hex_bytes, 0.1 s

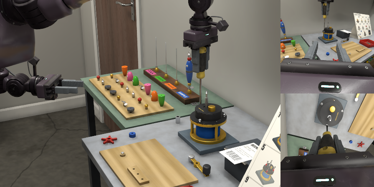R 170 457 1384, 0 100 -1, -72 0 -69, 33. L -228 531 1443, 98 0 -20, -20 0 -98, 49. Base. Camera 693, -1 36 93, 100 4 0

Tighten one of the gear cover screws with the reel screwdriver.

8058058047FF802540FFF8008008008008008008D7800800800
